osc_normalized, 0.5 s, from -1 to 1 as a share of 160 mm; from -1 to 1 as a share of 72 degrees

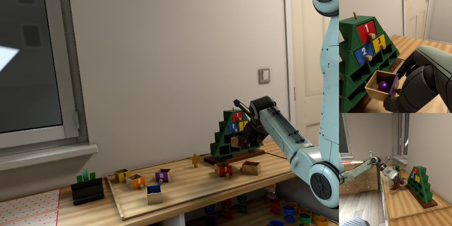R 217 -539 128, 46 -43 -77, -68 -73 0, 29, tips 20 23 149, 19 89 150, 8 54 75, -14 51 67. Base. Camera 372 508 391, 16 -98 -10, -98 -15 -10

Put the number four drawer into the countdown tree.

[0.115, -0.114, 0.019, -0.007, -0.005, -0.173, 0.76, 0.000, 0.000, 0.000, 0.000, 0.000, 0.000, 0.000, 0.000, 0.000, 0.000, 0.000, 0.000, 0.000, 0.000, 0.000]
